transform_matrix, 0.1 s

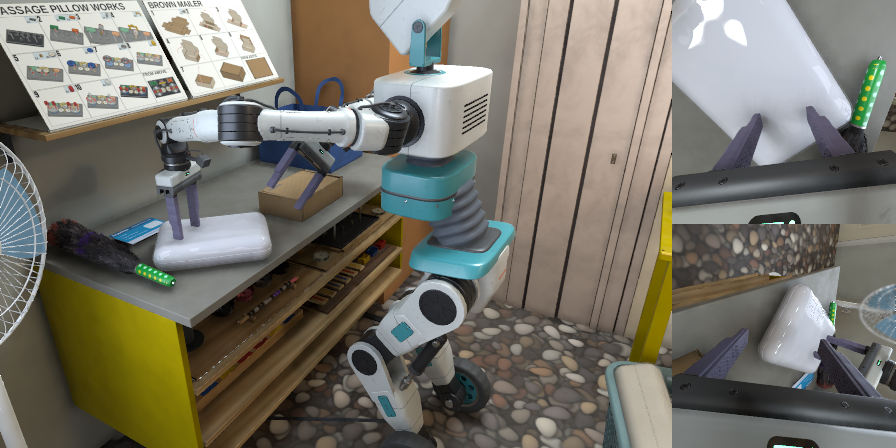R 375 192 123, 20 69 -69, 19 67 72, 110. L 526 419 77, 2 -1 -100, -28 96 -1, 70. Base. Camera -455 1198 624, 50 -76 -42, -84 -55 -2
right matrix: -0.962 0.190 0.198 0.375 0.274 0.666 0.694 0.192 0.000 0.721 -0.693 0.123; gripper: 0.110
left matrix: -0.959 -0.281 0.017 0.526 -0.281 0.960 -0.006 0.419 -0.015 -0.010 -1.000 0.077; gripper: 0.070
base: 0.000 0.000 0.000

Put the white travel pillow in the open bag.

right matrix: -0.969 0.173 0.179 0.412 0.249 0.671 0.699 0.219 0.000 0.721 -0.693 0.110
left matrix: -0.900 -0.436 -0.001 0.511 -0.436 0.900 0.003 0.427 -0.001 0.003 -1.000 0.070
